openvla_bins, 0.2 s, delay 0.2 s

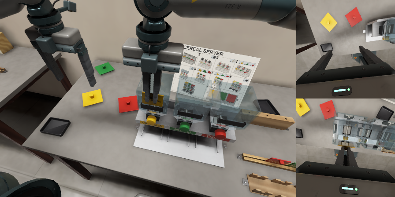R 10 -3 427, 0 68 73, 97 17 -16, 12. L -246 -66 486, 0 66 75, 97 18 -16, 114. Base. Camera 637, 0 -66 -75

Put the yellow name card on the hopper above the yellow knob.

127 132 132 128 128 128 0 128 128 128 128 128 128 228 128 128 128
